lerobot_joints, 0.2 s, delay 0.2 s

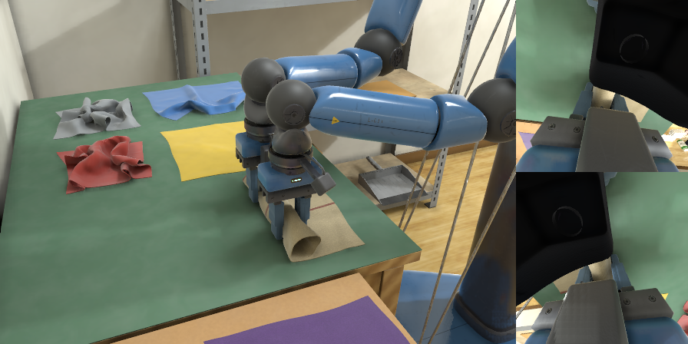R joints -20 19 81 0 -100 -68, 524 -53 815, 0 0 -100, 100 -3 0, 34. L joints -18 19 81 0 -100 -73, 527 67 816, 0 0 -100, -100 3 0, 34. Torso joints 687. Base. Camera 808 668 1312, -30 -81 -50, -93 36 -2
{"right_j1.pos": -20.1, "right_j2.pos": 19.0, "right_j3.pos": 81.0, "right_j4.pos": 0.0, "right_j5.pos": -100.0, "right_j6.pos": -68.1, "right_grip.pos": 36, "left_j1.pos": -18.4, "left_j2.pos": 18.8, "left_j3.pos": 81.5, "left_j4.pos": -0.1, "left_j5.pos": -100.4, "left_j6.pos": -73.1, "left_grip.pos": 36, "t1.pos": 686.8, "forward.pos": 0.0, "left.pos": 0.0, "turn_left.pos": 0.0}

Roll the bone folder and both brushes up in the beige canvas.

{"right_j1.pos": -19.9, "right_j2.pos": 19.4, "right_j3.pos": 80.4, "right_j4.pos": 0.0, "right_j5.pos": -99.8, "right_j6.pos": -68.3, "right_grip.pos": 23, "left_j1.pos": -18.2, "left_j2.pos": 19.1, "left_j3.pos": 81.1, "left_j4.pos": -0.1, "left_j5.pos": -100.2, "left_j6.pos": -73.3, "left_grip.pos": 31, "t1.pos": 686.7, "forward.pos": 0.1, "left.pos": -0.2, "turn_left.pos": 0.0}
